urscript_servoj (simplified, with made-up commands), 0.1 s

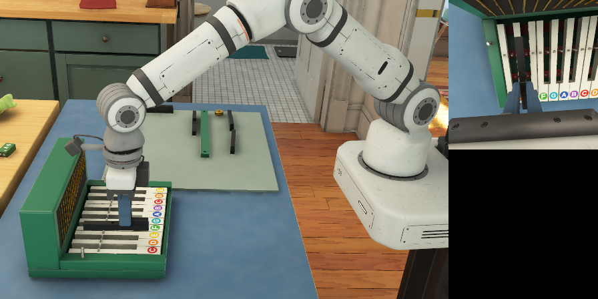R joints -18 48 73 0 59 24, 687 203 978, 0 0 -100, -9 -100 0, 10. Torso joints 551. Camera 647 1046 1571, -15 -87 -47, -99 14 5
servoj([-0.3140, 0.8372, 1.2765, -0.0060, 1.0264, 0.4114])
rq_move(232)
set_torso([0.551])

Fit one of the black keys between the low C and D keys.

servoj([-0.3264, 0.9087, 1.1682, -0.0015, 1.0592, 0.4256])
rq_move(255)
